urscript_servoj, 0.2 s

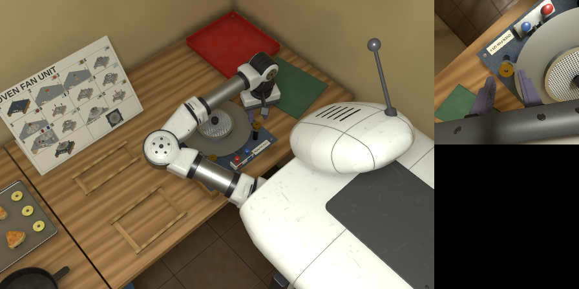R joints -34 102 71 126 69 97 109, 547 -189 182, 0 0 -100, 41 91 0, 36. Torso joints 641. Base. Camera -26 486 1311, 42 -37 -83, -66 -75 0
servoj([-0.5950, 1.7754, 1.2429, 2.2036, 1.2072, 1.7010, 1.8982])
rq_move(172)
set_torso([0.641])
set_base([0.000, 0.000, 0.0000])

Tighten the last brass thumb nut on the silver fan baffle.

servoj([-0.5905, 1.8350, 1.1606, 2.1408, 1.1164, 1.7506, 1.9170])
